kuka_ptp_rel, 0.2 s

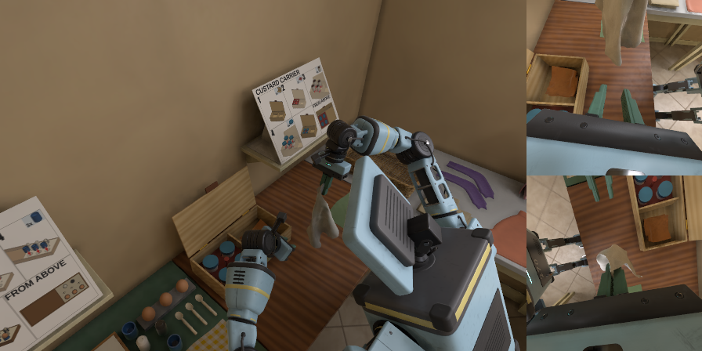R joints 162 25 -94 82 -47 93 153, 476 -67 378, 0 27 -96, 100 0 0, 2. L joints 130 51 -76 108 124 -69 -40, 480 110 257, 0 -70 -71, -99 10 -10, 27. Torso joints 336. Base. Camera 82 678 1141, 51 -57 -65, -74 -67 0

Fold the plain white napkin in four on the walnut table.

R: PTP_REL {A1 0.84, A2 -1.56, A3 -0.30, A4 -2.45, A5 -0.07, A6 2.51, A7 -0.65}
R: GRIP(0.2)
L: PTP_REL {A1 -3.72, A2 2.54, A3 0.24, A4 1.77, A5 2.00, A6 5.79, A7 -1.01}
L: GRIP(31.2)
